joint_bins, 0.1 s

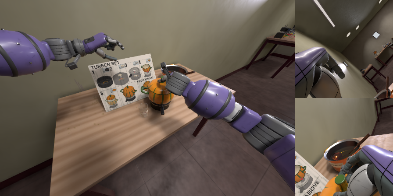R joints 88 28 -66 99 11 -73 130, 669 -35 201, 58 55 -60, 70 -72 1, 27, tips 17 25 124, 24 67 125, 6 67 124, -10 42 58. L joints 136 56 -118 78 21 38 63, 651 192 347, 56 -56 -61, -19 63 -75, 32, tips 15 -14 124, 15 -79 126, 6 -44 74, -10 -41 66. Torso joints 420. Base. Head 5 43. Camera 173 7 507, 73 7 -68, 9 -100 0

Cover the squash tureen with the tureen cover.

128 128 128 128 128 128 128 102 128 128 128 128 128 128 128 129 128 128 128 129 128 128 128 128 128 128 128 85 128 128 128 128 128 128 128 128 128 128 128 128 128 128 128 128 128 128
